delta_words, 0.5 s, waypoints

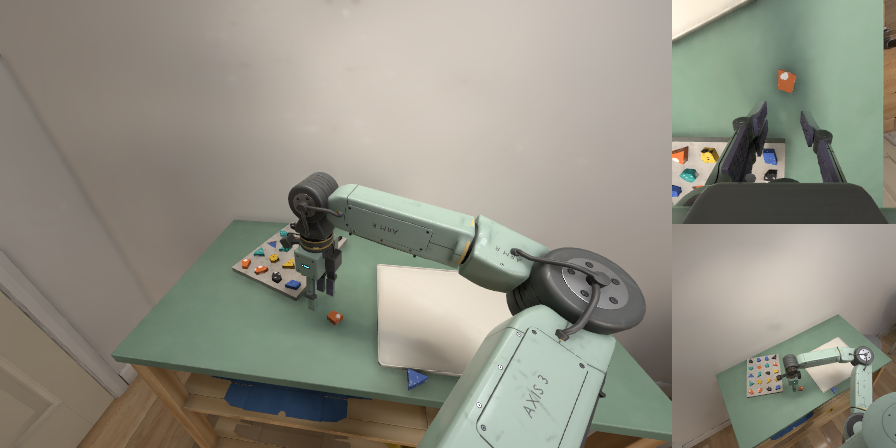R -37 432 379, 0 100 1, -47 0 -88, 43. Base. Camera 492, 0 54 84, 100 0 0

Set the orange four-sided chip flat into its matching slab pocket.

R right 34 down 16 near 24 cw 2 tipright 1 B501500500
